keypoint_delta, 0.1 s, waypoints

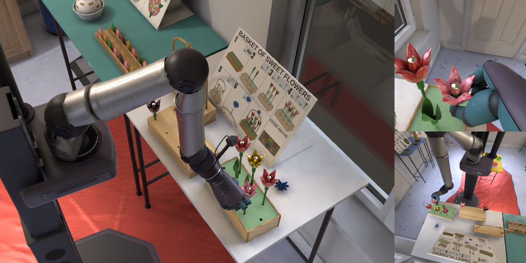R 143 1331 809, 47 86 22, 42 0 -91, 2, tips 15 34 125, 16 57 126, 6 44 71, -10 40 63, -21 39 57. Base. Camera 2284, 0 78 62, 100 0 0

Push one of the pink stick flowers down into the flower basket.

R500502499501500496498500505t500503499i500496499m500500500r500500500l501500501 B499501500
